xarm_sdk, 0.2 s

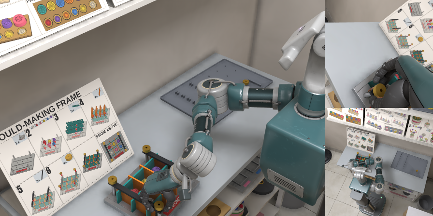R 297 312 92, -1 0 -100, 86 50 -1, 27, tips 14 25 124, 23 64 124, 7 69 125, -10 42 57, -22 41 51. Base. Camera -220 868 1034, 53 -59 -61, -75 -66 -1
arm.set_servo_cartesian([297.1, 311.6, 92.4, -179.7, -0.2, 120.3])
arm.set_gripper_position(235)
arm.move_thumb(13.5, 24.7, 123.9)
arm.move_index(23.2, 63.6, 124.3)
arm.move_middle(6.5, 68.9, 124.9)
arm.move_ring(-10.1, 42.4, 56.5)
arm.move_little(-21.9, 41.4, 51.2)
base.move(0.0, 0.0, 0.0)

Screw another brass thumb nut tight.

arm.set_servo_cartesian([297.2, 311.6, 92.4, -179.7, -0.2, 120.3])
arm.set_gripper_position(274)
arm.move_thumb(14.5, 23.7, 123.9)
arm.move_index(23.2, 68.6, 125.3)
arm.move_middle(6.5, 69.9, 124.9)
arm.move_ring(-10.1, 40.4, 63.5)
arm.move_little(-20.9, 39.4, 57.2)
base.move(0.0, -0.1, 0.0)
